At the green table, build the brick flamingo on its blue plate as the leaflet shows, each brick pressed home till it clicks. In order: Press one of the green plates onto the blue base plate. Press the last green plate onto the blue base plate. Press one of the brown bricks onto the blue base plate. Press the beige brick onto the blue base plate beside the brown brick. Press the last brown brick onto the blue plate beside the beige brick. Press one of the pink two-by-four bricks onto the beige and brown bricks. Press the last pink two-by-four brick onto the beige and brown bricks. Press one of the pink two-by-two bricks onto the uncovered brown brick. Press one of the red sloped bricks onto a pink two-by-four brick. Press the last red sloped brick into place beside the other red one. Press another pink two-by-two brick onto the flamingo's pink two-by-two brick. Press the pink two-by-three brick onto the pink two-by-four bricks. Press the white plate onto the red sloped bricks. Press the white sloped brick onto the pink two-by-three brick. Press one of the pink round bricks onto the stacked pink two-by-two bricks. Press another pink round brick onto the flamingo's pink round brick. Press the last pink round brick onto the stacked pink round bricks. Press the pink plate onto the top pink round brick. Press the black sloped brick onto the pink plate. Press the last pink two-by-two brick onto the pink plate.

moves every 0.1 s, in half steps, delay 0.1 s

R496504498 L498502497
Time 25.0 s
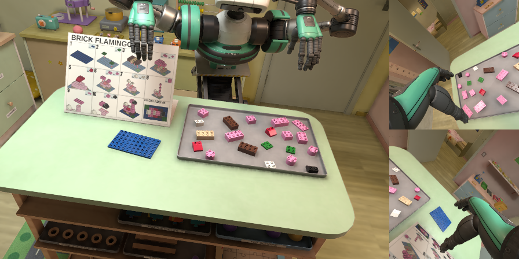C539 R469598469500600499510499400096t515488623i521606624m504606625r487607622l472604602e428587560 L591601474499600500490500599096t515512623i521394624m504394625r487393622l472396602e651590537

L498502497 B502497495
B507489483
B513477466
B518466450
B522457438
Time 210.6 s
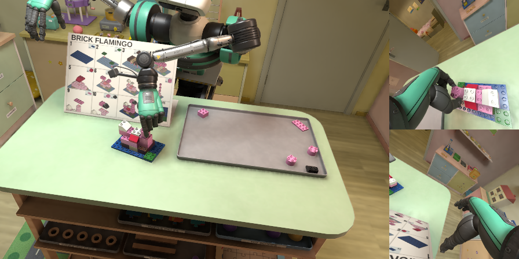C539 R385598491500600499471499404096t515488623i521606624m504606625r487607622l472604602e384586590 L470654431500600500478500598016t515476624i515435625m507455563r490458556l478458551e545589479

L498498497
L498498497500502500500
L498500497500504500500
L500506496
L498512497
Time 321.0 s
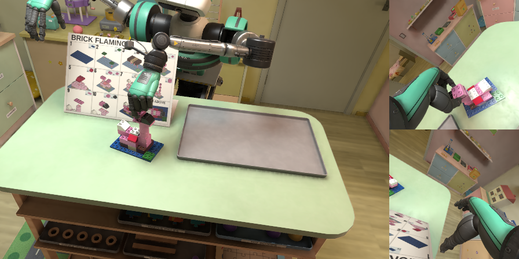C539 R385598490500600499471499404096t515488623i521606624m504606625r487607622l472604602e384586590 L466637433500600500541500591015t514475624i515435625m506455563r490457555l478458551e559601474

L499512498
L501510497
hold
L501510497
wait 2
L501516497
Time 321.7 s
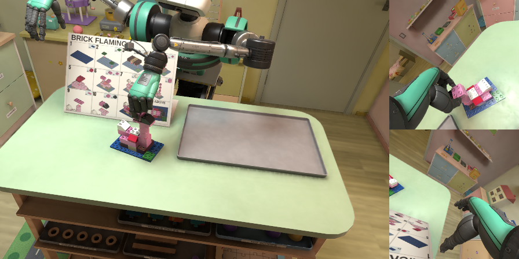C539 R385598491500600499471499404096t515488623i521606624m504606625r487607622l472604602e384586590 L466638433500600500541500591015t514475624i515435625m506455563r490457555l478458551e559601474

L501522497
L501528497
L502532496
L502534496
hold
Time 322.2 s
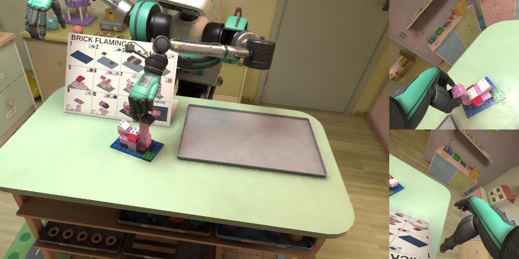C539 R385598491500600499471499404096t515488623i521606624m504606625r487607622l472604602e384586590 L466639433499600499541501591015t515474624i515435625m506455563r490457555l478458551e559602474

L501524497
hold
L501522497t502476493i504524492
L501512497t500492498i501508498
L501504497t500501500i500499500
L501502497t500501500i500499500e505488504
L501502497t500502500i500499500
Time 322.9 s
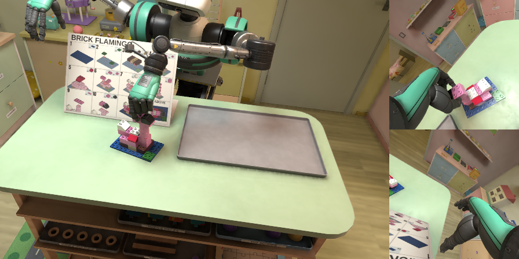C539 R385598490500600499471499404096t515488623i521606624m504606625r487607622l472604602e384587590 L466639433500600500541500591018t515476624i515432625m506455563r490457555l478458551e559601474

Lt500502500i500498500
L501498497t500505500i500495500m500500502r500501501l500501501
L499478498t500509500i500489500m500501506r500501502l501502504
L500452500t500513500i500485500r500501505l500501503
L503424517t500516500i500483500m500500506r500501504l501502505
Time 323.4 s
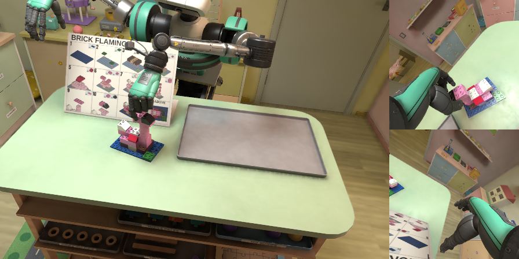C539 R385598490500600499471499404096t515488623i521606624m504606625r487607622l472604602e384586590 L466634433500600500541500591033t515486624i515420625m506456568r490458558l478459554e559599475

L509414534t500517500i500483500m500500506r500501506l500500503
L516440553t501514501i501484500r500501505l500500503e521464515
L518480557t501515499i501486498r500501504l500500502e523476512
L511500538t500510498m500500501r500500502e520490506
L503508512l501500501e508498502
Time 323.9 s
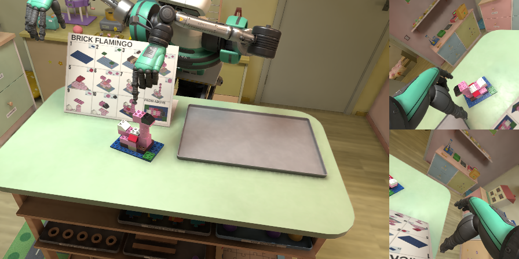C539 R385598491500600499471499404096t515488623i521606624m504606625r487607622l472604602e384586590 L470621445500600500541500591069t515510624i515396624m506456574r490460565l478460558e562593477

Lr500500501l501500501e501496502
hold
L499504498l500501501
hold
hold
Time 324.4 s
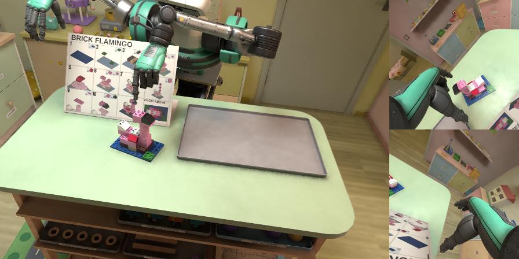C539 R385598490500600499471499404096t515488623i521606624m504606625r487607622l472604602e384586590 L470621445500600500541500591072t515512623i515395624m506456574r490460566l478461560e562593477

hold
hold
hold
hold
hold
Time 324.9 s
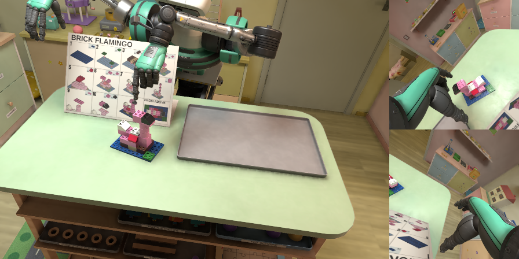C539 R385598490500600499471499404096t515488623i521606624m504606625r487607622l472604602e384586590 L470621445500600500541500591072t515512623i515395624m506456574r490460566l478461560e562593477

hold
hold
hold
hold
hold
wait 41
done
